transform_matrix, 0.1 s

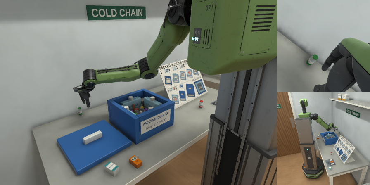R 449 -558 118, -5 -12 -99, 36 -93 10, 21, tips 15 22 125, 16 72 126, 7 43 74, -10 41 66. Base. Camera 428 387 548, -28 -88 -39, -95 32 -4
matrix: 0.933 0.356 -0.048 0.449 0.348 -0.929 -0.124 -0.558 -0.089 0.099 -0.991 0.118; gripper: 0.021; thumb: 0.015 0.022 0.125; index: 0.016 0.072 0.126; middle: 0.007 0.043 0.074; ring: -0.010 0.041 0.066
base: 0.000 0.000 0.000

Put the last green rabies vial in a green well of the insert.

matrix: 0.837 0.536 -0.115 0.478 0.513 -0.840 -0.179 -0.605 -0.193 0.091 -0.977 0.103; index: 0.015 0.072 0.126; middle: 0.006 0.043 0.074; ring: -0.010 0.041 0.065
